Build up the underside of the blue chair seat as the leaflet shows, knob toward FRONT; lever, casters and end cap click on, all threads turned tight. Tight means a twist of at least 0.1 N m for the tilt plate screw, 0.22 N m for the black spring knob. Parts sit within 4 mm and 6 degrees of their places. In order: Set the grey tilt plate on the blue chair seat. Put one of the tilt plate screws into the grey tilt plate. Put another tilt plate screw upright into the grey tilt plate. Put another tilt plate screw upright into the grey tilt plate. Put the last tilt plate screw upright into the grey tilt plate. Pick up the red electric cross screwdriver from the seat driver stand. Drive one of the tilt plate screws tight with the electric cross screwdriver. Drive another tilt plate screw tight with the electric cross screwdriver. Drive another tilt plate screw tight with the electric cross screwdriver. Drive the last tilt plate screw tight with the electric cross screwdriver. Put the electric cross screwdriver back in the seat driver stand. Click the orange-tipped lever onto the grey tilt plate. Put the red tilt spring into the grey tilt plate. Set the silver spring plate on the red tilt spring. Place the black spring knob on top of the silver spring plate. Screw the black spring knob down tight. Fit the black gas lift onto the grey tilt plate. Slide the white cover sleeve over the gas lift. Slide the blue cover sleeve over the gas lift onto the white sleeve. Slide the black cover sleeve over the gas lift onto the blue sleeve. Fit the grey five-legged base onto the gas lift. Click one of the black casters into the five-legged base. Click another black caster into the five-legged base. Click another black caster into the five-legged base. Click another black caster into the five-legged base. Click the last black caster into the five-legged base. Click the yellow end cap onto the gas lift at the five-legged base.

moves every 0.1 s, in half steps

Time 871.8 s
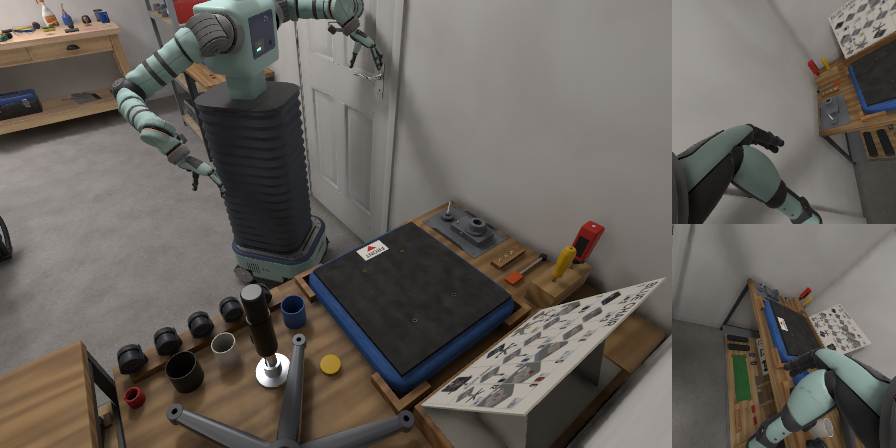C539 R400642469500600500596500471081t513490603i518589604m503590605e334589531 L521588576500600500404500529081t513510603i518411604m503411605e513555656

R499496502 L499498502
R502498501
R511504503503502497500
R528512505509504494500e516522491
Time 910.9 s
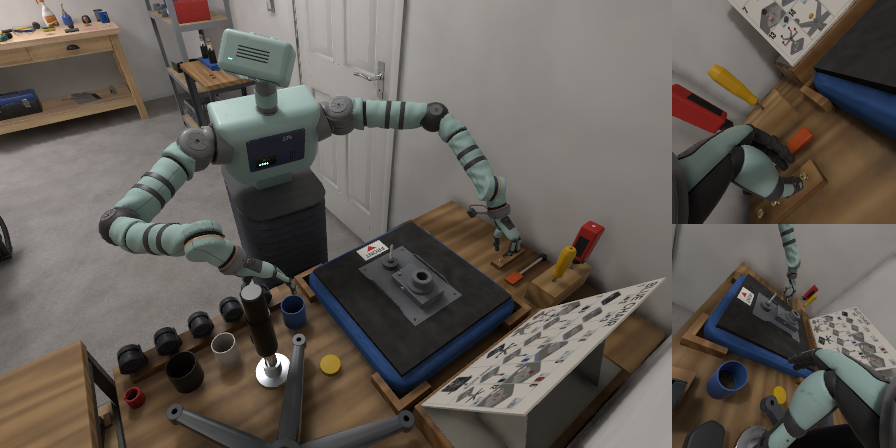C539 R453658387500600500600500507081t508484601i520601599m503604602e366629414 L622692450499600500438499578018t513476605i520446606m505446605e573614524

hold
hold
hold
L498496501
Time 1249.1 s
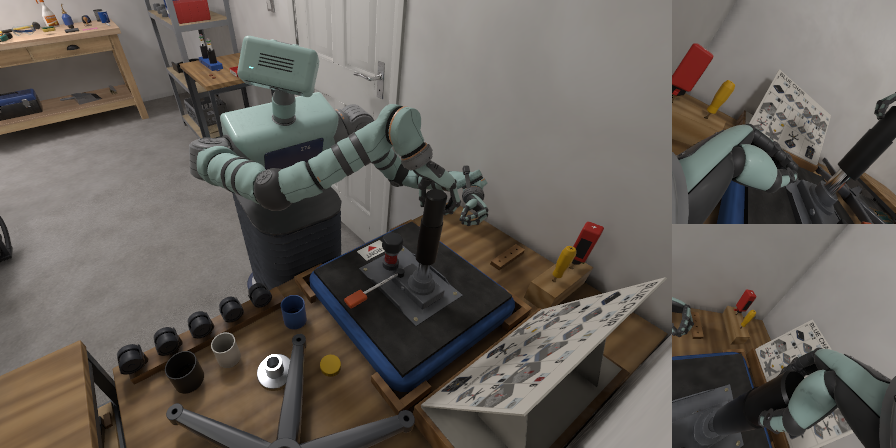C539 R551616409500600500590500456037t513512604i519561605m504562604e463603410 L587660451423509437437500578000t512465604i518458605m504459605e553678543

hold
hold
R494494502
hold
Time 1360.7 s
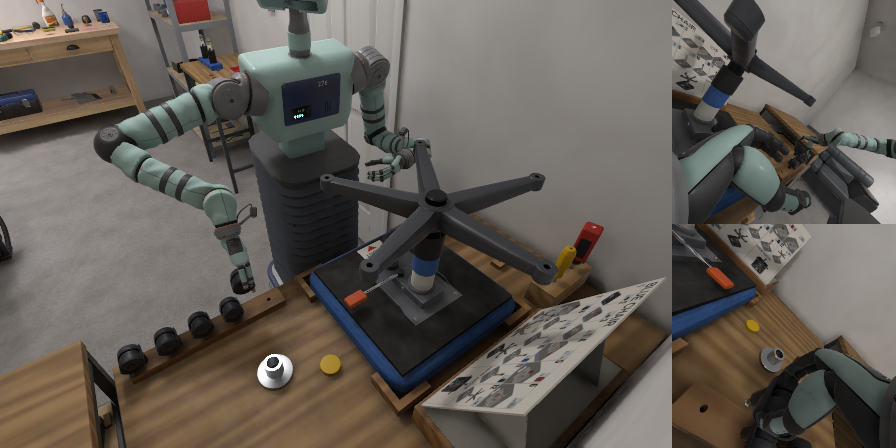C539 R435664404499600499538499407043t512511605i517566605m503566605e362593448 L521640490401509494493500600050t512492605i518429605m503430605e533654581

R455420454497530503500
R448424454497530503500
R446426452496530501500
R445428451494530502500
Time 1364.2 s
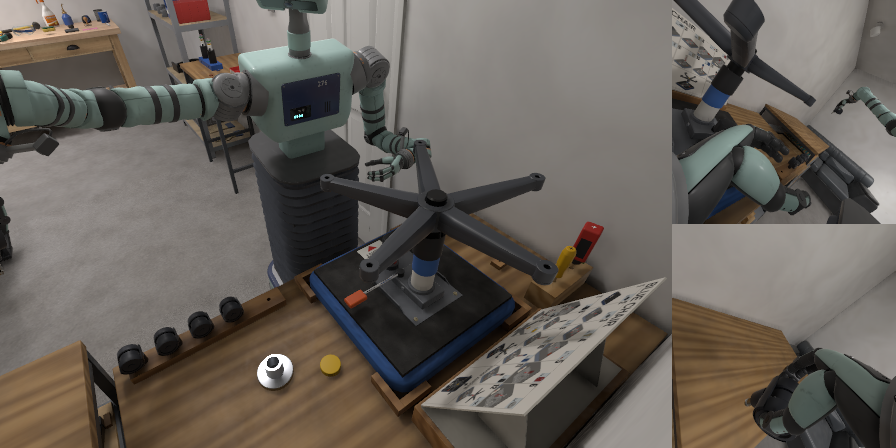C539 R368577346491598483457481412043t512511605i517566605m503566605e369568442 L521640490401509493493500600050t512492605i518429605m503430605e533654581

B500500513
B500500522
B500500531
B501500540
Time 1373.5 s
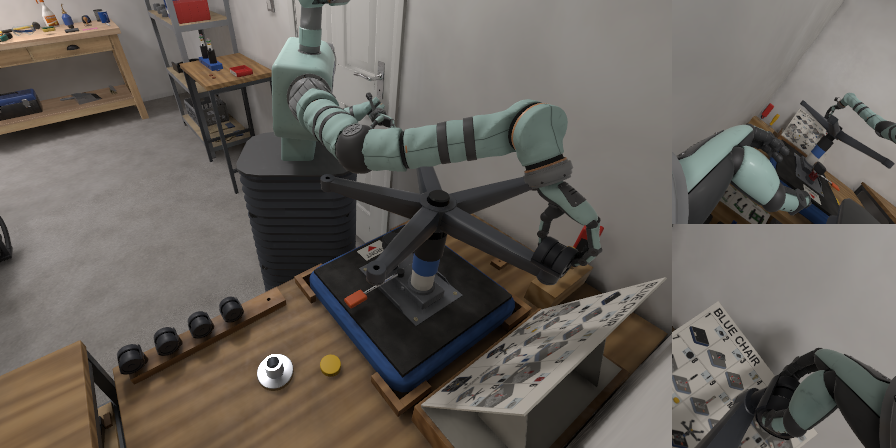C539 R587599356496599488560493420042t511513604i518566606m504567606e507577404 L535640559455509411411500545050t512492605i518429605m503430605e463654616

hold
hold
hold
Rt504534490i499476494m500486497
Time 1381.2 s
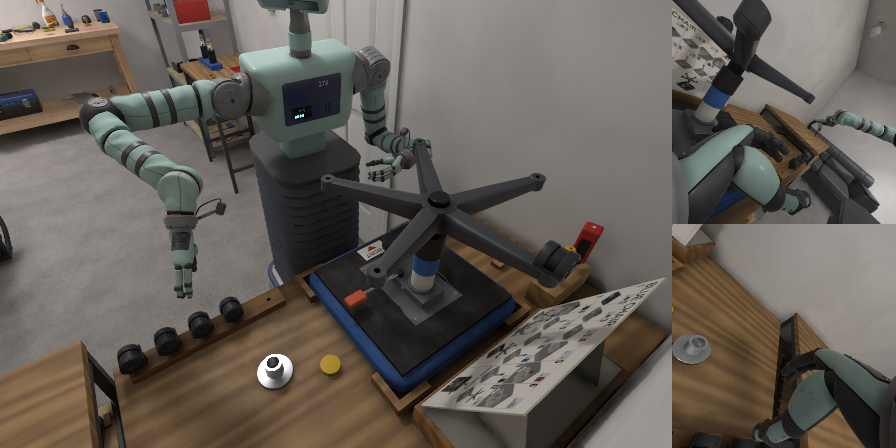C539 R417643381487599494516496401065t512500604i518578605m504578605e361577449 L522640490401509493493500600050t512492605i518429605m503430605e534654580

R527584547502468499500
R527582547502468499500
R525582545502468501500
R525584545502468501500
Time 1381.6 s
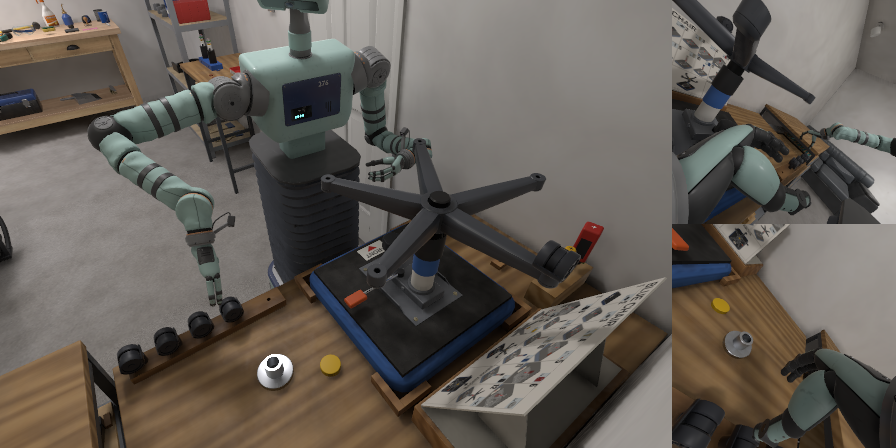C539 R422660389488599493537498407065t512500604i518578605m504578605e360589451 L522640490401509493493500600050t512492605i518429605m503430605e534654580

R524580543502470501500
R520560534502478501500
R513538524502486499500
R508516512500492500500
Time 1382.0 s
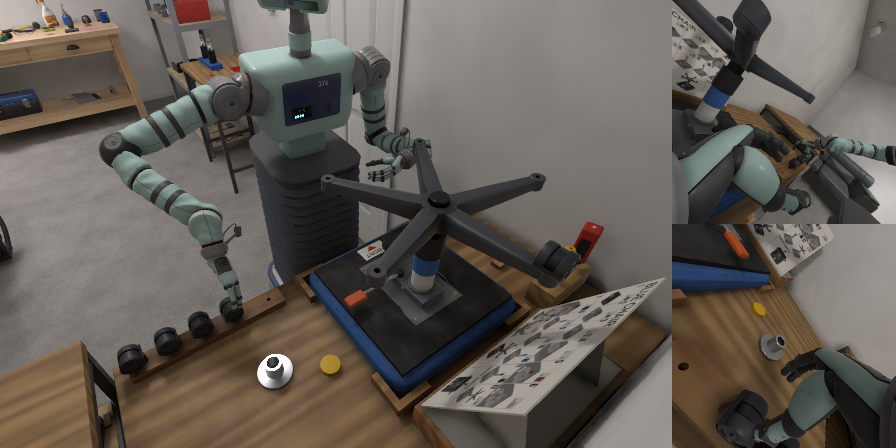C539 R426676397488599492555500416065t512500604i518578605m504578605e360599452 L522640490401509493493500600050t512492605i518429605m503430605e534654580

R503502505
hold
hold
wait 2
R498496501
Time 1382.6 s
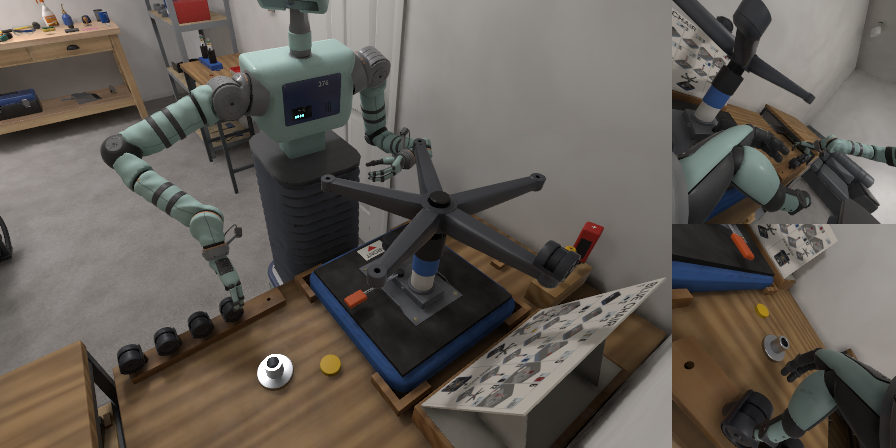C539 R427677398488599492557500418065t512500604i518578605m504578605e361600453 L522640490401509493493500600050t512492605i518429605m503430605e534654580

hold
hold
hold
R495496514500502500500
R490496523500504500500
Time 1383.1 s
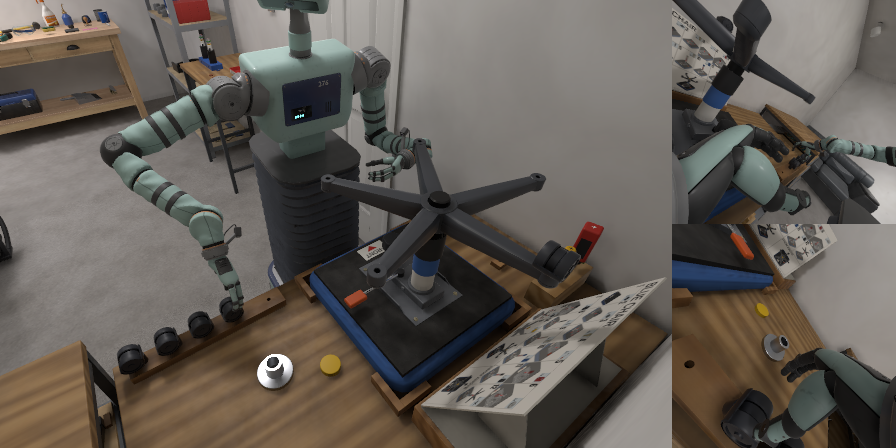C539 R426677398488599492557500418065t512500604i518578605m504578605e360599453 L522640490401509493493500600050t512492605i518429605m503430605e534654580

R492496517
hold
hold
hold
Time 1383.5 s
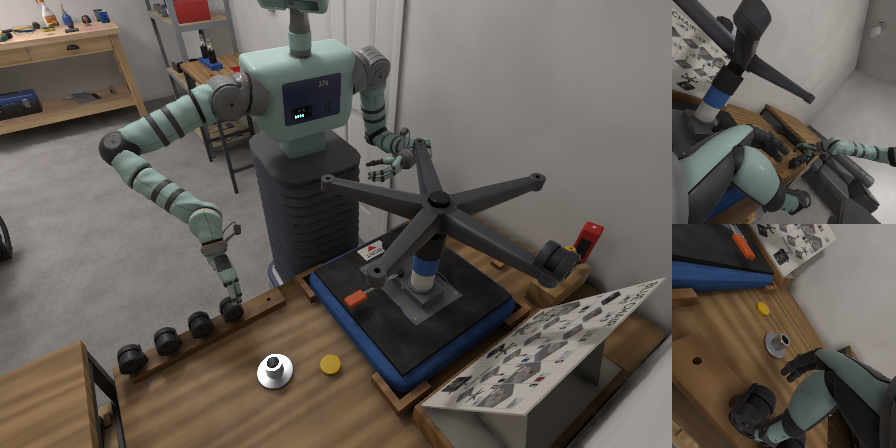C539 R425677401488599492555500417065t512500604i518578605m504578605e359599454 L522640490401509493493500600050t512492605i518429605m503430605e534654580

R501520504
R501542504
R501544502500500500500
R502536501
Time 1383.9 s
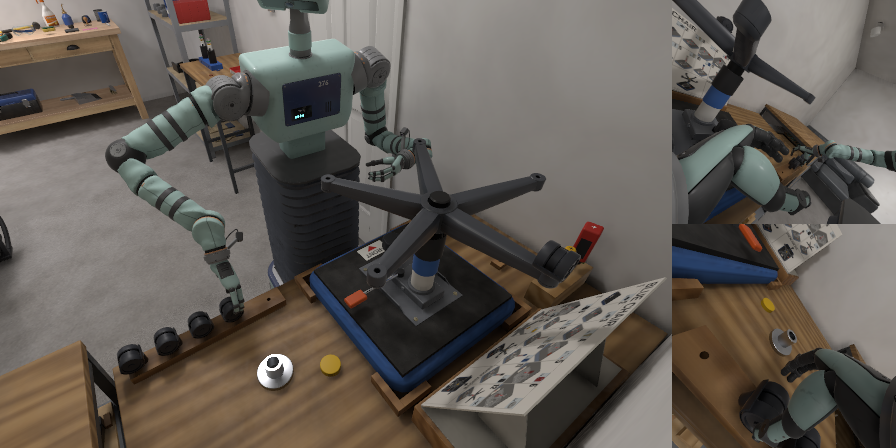C539 R425685401488599492555500417065t512500604i518578605m504578605e360606455 L522640490401509493493500600050t512492605i518429605m503430605e534654580

R501528504
R501518504
R501506502
hold
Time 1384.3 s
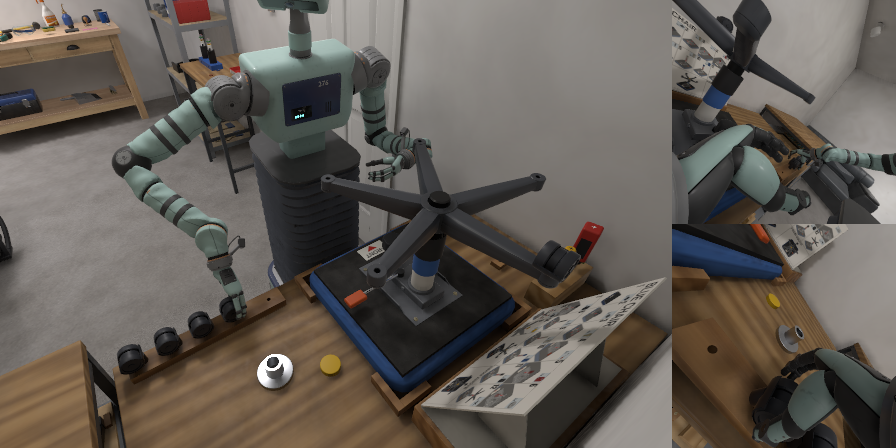C539 R425690401488599493556500417065t512500604i518578605m504578605e362610456 L522640490401509493493500600050t512492605i518429605m503430605e534654580

hold
Rt500504500i500495500m500497500
Rt500507500i500493500m500495500
Ri500493500m500495500
Rt500506500i500493500m500495500
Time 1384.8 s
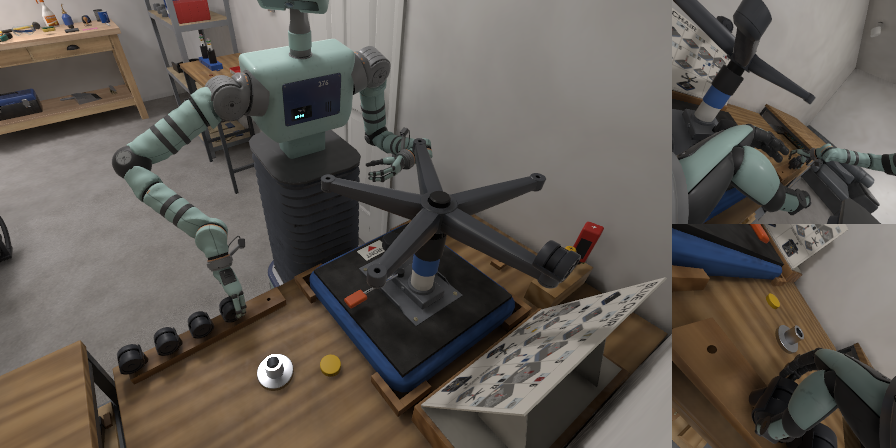C539 R425690401488599492556500417054t513506604i518571605m504573605e362610456 L522640490401509493493500600050t512492605i518429605m503430605e534654580

Rt500506500i500494500m500495500
Rt500505500i500495500m500495500
Rt500500501i500500501m500495500
Rm500495500
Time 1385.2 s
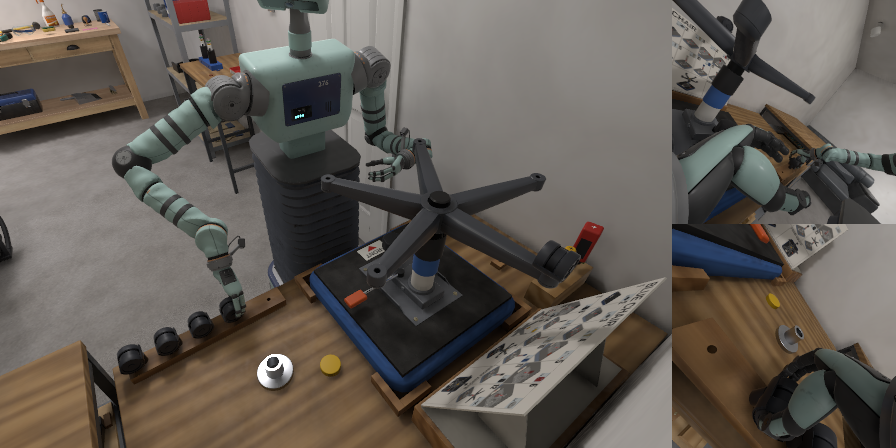C539 R425690401488599492556500417046t512509604i518567605m504568605e362610456 L522640490401509493493500600050t512492605i518429605m503430605e534654580

Rm500495500
Rt501506500i500497500m499500500
Rt501515498i499492498m500499499
Rt501522496i499487497m500496498
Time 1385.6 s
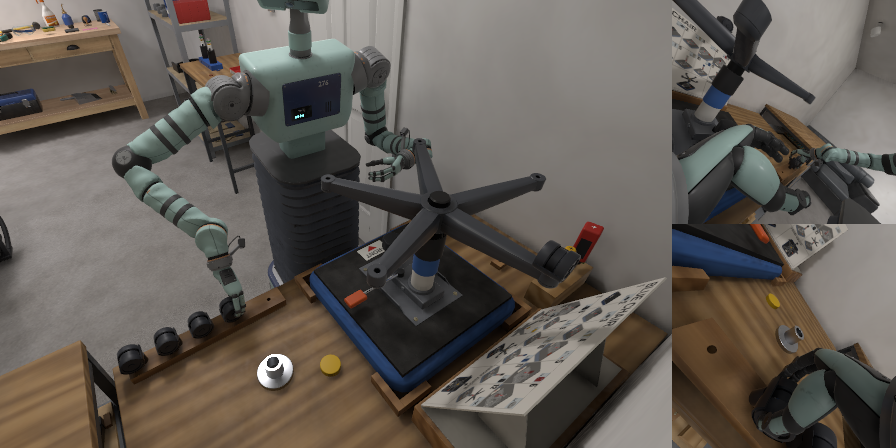C539 R425690401488599492556500417044t513510605i518566605m503567605e362610456 L522640490401509493493500600050t512492605i518429605m503430605e534654580

Rt501521496m500493498
R501496502t501521496i500486498m500492499
Rm500492499
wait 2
R501492502
R500486500
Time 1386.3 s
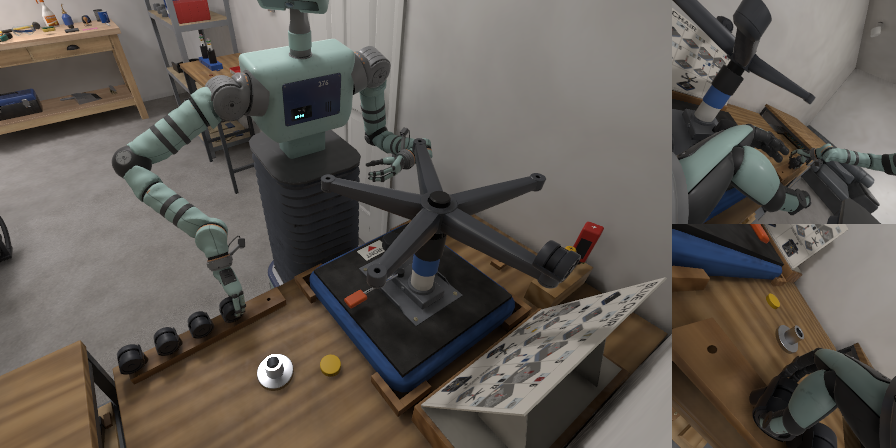C539 R425690401488599493556500417043t512511604i518566605m503566605e362610456 L522640489401509493493500600050t512492605i518429605m503430605e534654580

R500474500
R501462502
R504450499
R511438493499504498500
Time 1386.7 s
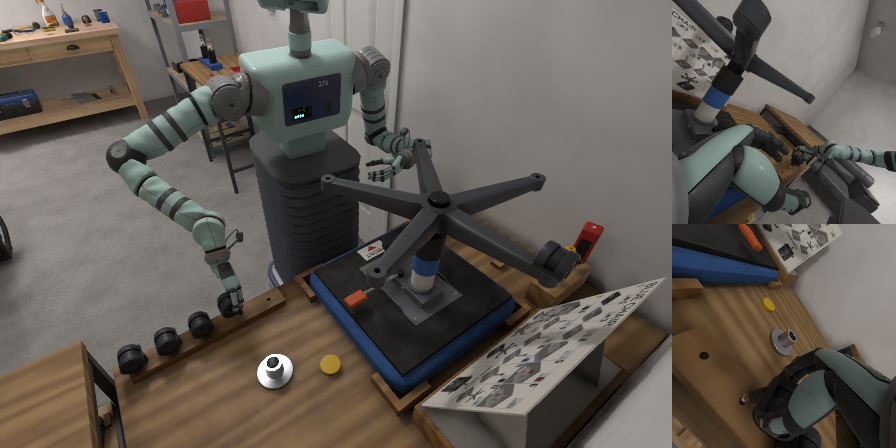C539 R425684401488599492555500417043t512511604i518566605m503566605e360604455 L522640490401509493493500600050t512492605i518429605m503430605e534654580

R522426482499510496500
R536416472499514496500
R543408468499518496500
R544406465499518496500e523478463
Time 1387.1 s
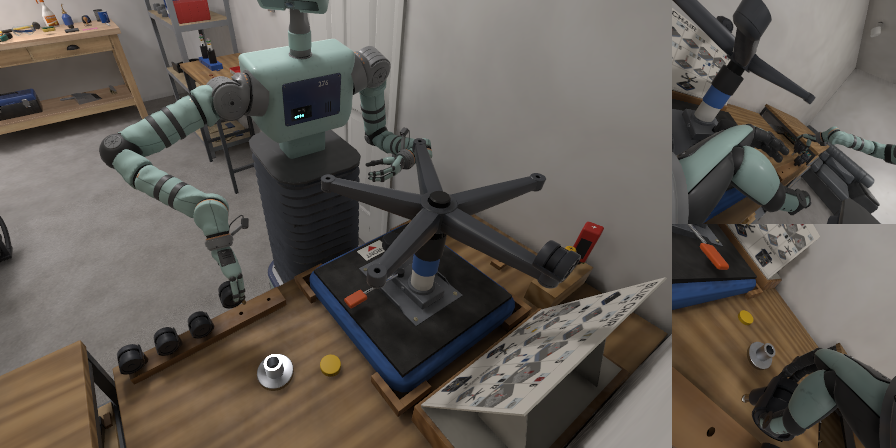C539 R432665395491599493546498411043t512511604i518566605m503566605e362598449 L522640489401509493493500600050t512492605i518429605m503430605e534654580

R544406465499518496500e528480459
R544406465499518496500
R544406465499518496500
R544406463499518496500
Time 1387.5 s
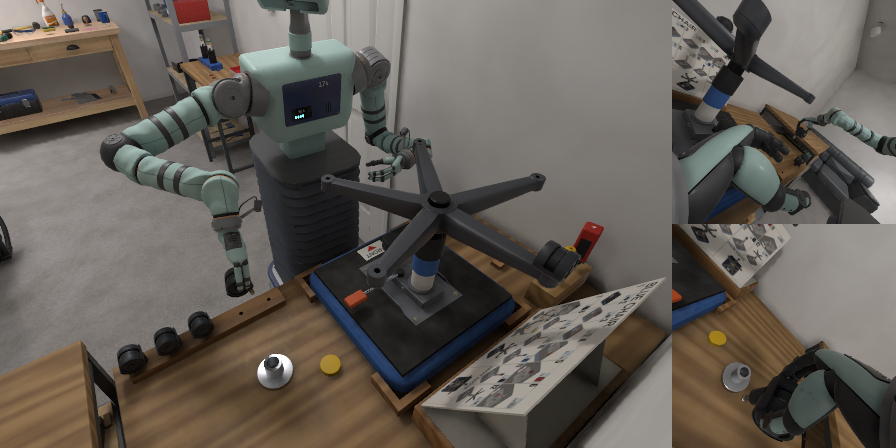C539 R442645386493600494533497406043t512511604i518566605m503566605e369595441 L522640489401509493493500600050t512492605i518429605m503430605e534654580

R544406463498518494500
R544406465498518494500
R544406465499518496500
R544408465499518496500
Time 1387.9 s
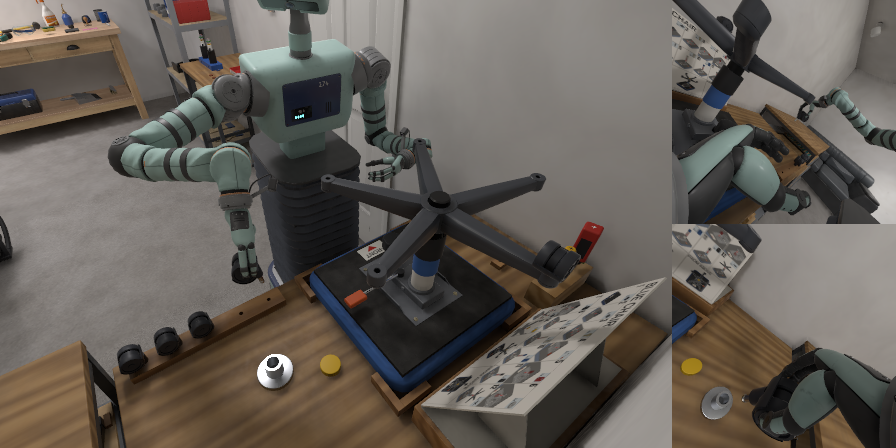C539 R451627379495600495521496402043t512511604i518566605m503566605e381592431 L522640490401509493493500600050t512492605i518429605m503430605e534654580

R544406465499518496500
R543406466499518496500
R543406468498518494500
R545406467497518495500
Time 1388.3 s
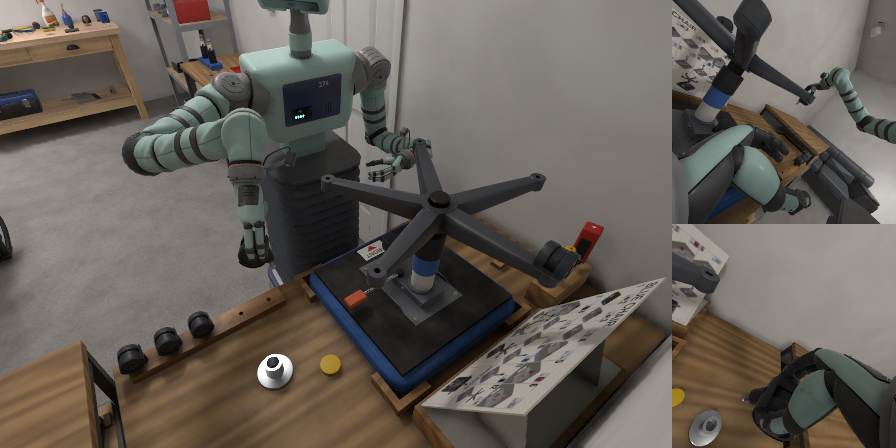C539 R461607371498600496507496400043t512511604i518566605m503566605e396585422 L522640489401509493493500600050t512492605i518429605m503430605e534654580

R544406465497518497500
R541410468499518496500
R533430477497514497500
R521454486498508499500
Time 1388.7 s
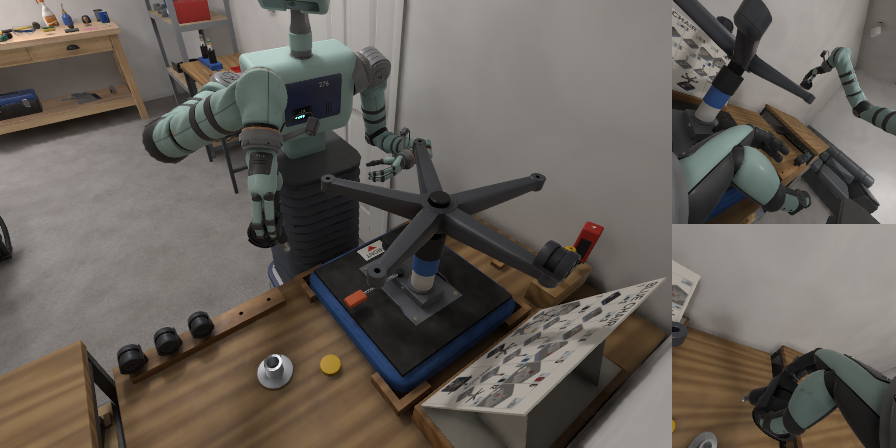C539 R472586362501600495492495400043t512511604i518566605m503566605e412575418 L522640490401509493493500600050t512492605i518429605m503430605e534654580

R509476494498504499500
hold
hold
hold
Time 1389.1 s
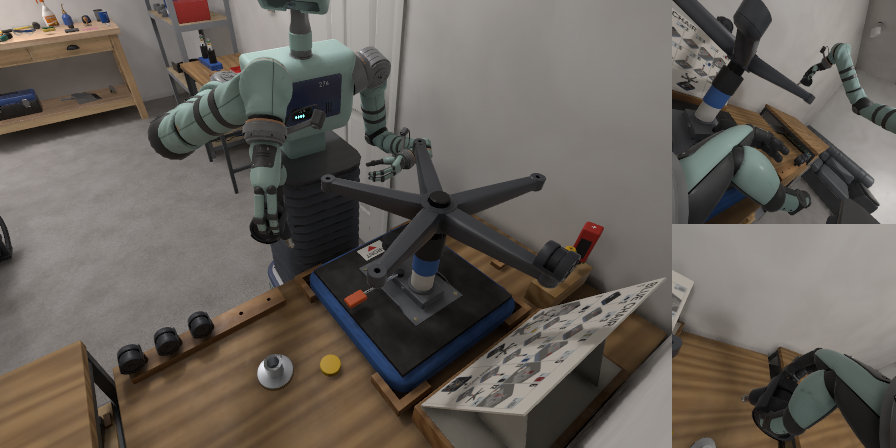C539 R473584361501600494490494401043t512511604i518566605m503566605e414574417 L522640490401509493493500600050t512492605i518429605m503430605e534654580

hold
hold
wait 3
B500500502
B500500510
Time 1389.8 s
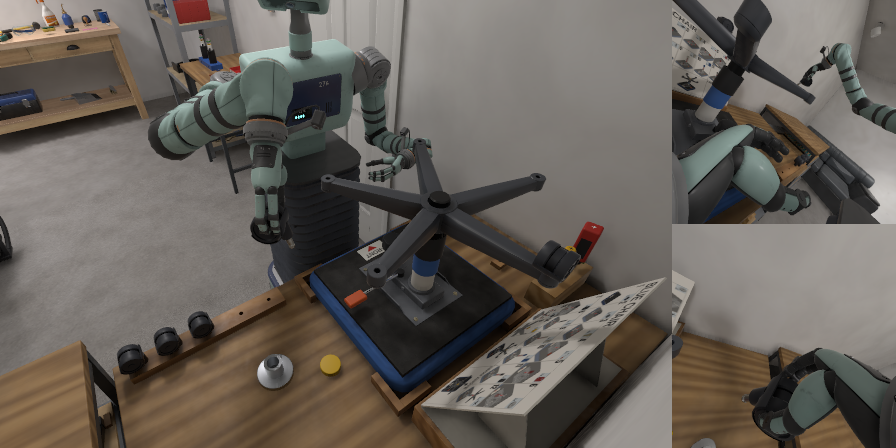C539 R474584361501600494491494401043t512511604i518566605m503566605e415574417 L522640490401509493493500600050t512492605i518429605m503430605e534654581

B500500521
B500500531
R501496504 B500500541
B500500550
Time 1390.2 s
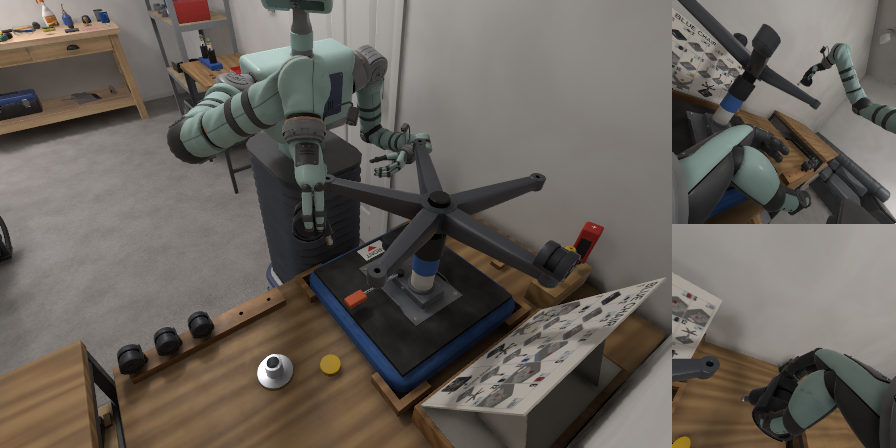C539 R493584363502600494502494400043t512511604i518566605m503566605e426574413 L527640496402509482482500598050t512492605i518429605m503430605e529654586

B500500558
B500500565
B501501570
B501501574
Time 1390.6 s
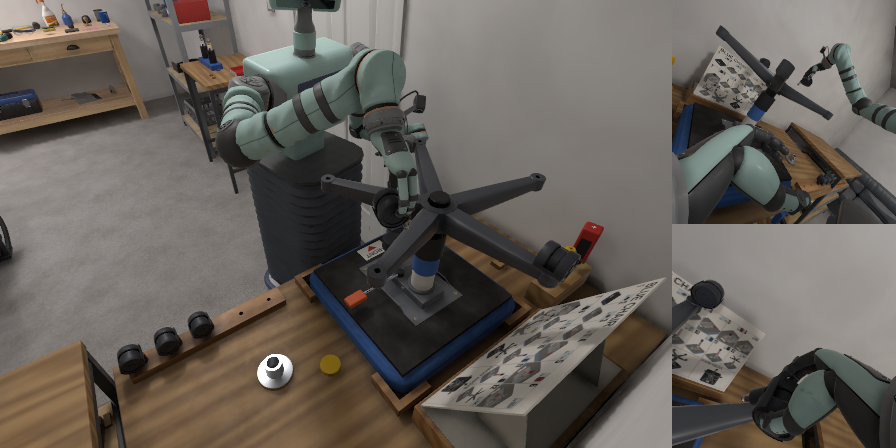C539 R528584372503600495522494403043t512511604i518566605m503566605e451574407 L534640509408509462462500593050t512492605i518429605m503430605e518654598

B500500577
B500500577
B500500576
B500500573
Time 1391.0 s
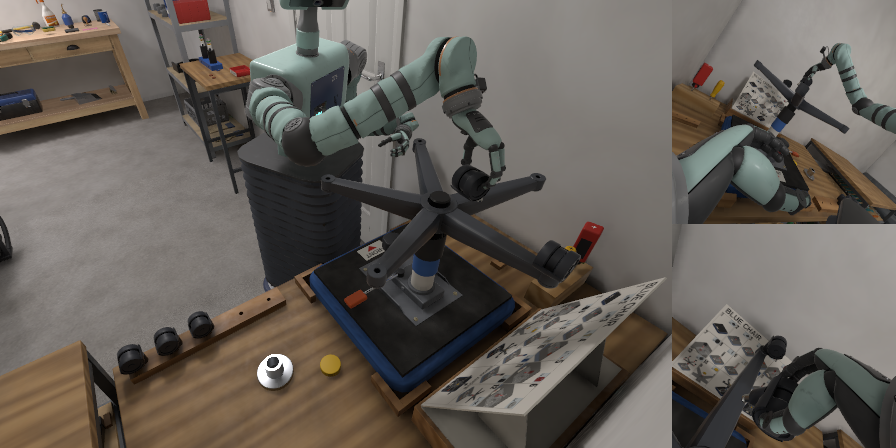C539 R565584391504600496545494411043t512511604i518566605m503566605e482574407 L538640526419509442441500581050t512492605i518429605m503430605e502654608

B500500570
B501501564
B501501557
B500500549
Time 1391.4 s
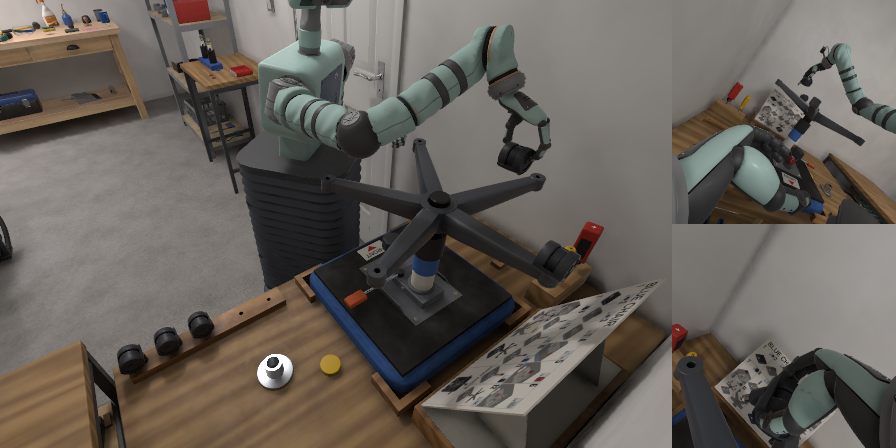C539 R592584413504600496561494421043t512511604i518566605m503566605e508574413 L539640540432509427427500568050t512492605i518429605m503430605e487654614

B500500540
B500500530
B500500519
B500500509
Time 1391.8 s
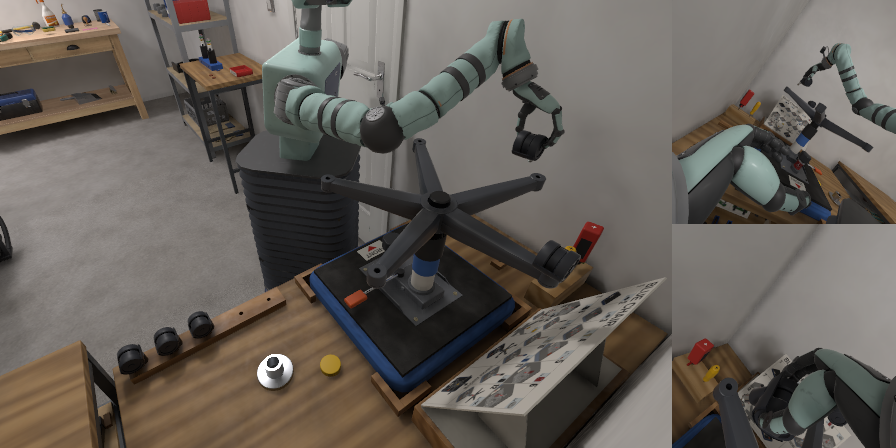C539 R601584423505600497567494426043t512511604i518566605m503566605e520574417 L539640546438509422422500562050t512492605i518429605m503430605e480654615

Rt500521496m501492498
hold
hold
hold
hold
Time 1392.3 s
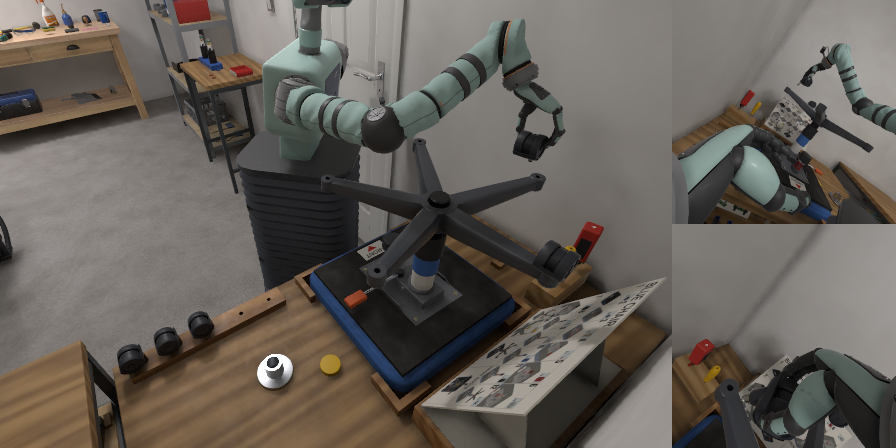C539 R601584423505600497567494426043t511511604i518565605m504566605e520574418 L539640546438509422422500562050t512492605i518429605m503430605e479654616

R532514504501514498500
R561528504503526495500
R545520506503520497500
R516506504t503521496
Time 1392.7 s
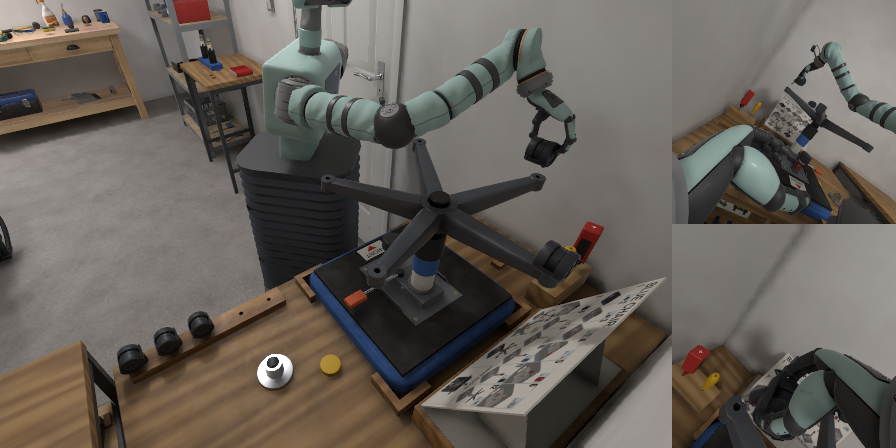C539 R610589424506600499557495418043t511511604i518565605m504566605e527575424 L539640546438509422422500562050t512492605i518429605m503430605e480654615

hold
hold
R494494502498500499500
hold
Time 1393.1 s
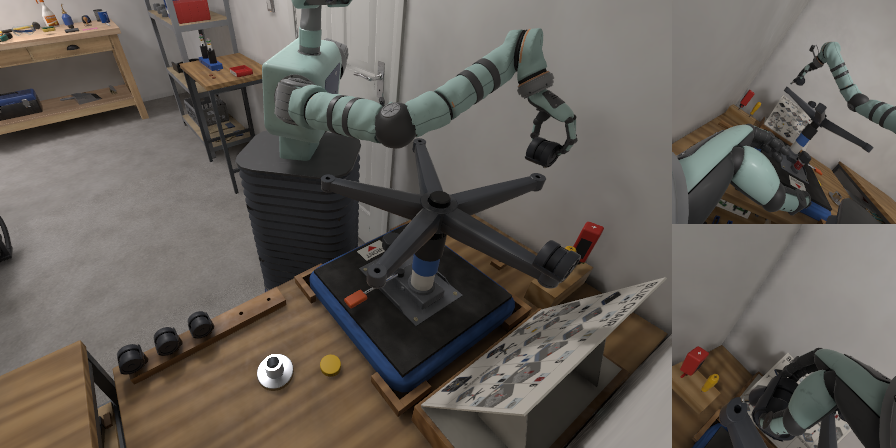C539 R610588424507600498557494418043t512511604i518565605m504566605e527575424 L538640546438509422422500562050t512492605i518429605m503430605e479654616

R499502504495500503500
R496512509487502512500
R494516510485502512500
R495516505491500506500
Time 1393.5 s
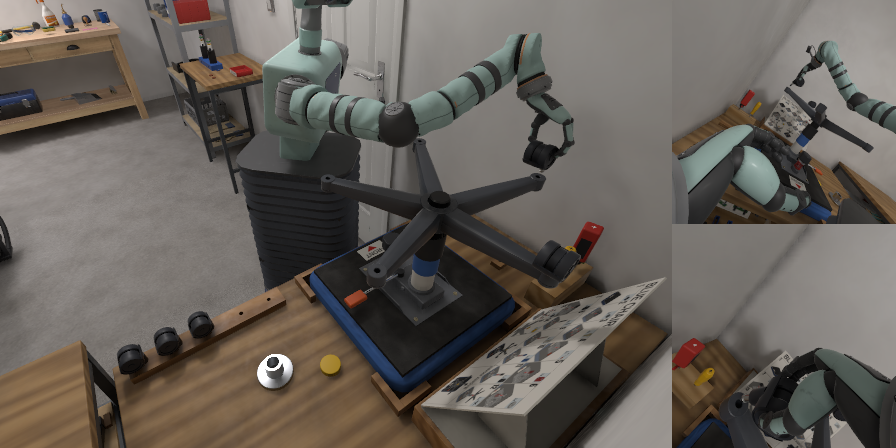C539 R610591425500599490556491418043t512511604i518565605m504566605e529575426 L539640546438509422422500562050t512492605i518429605m503430605e479654616

R496514501
R496510501
R496506501
R494502500
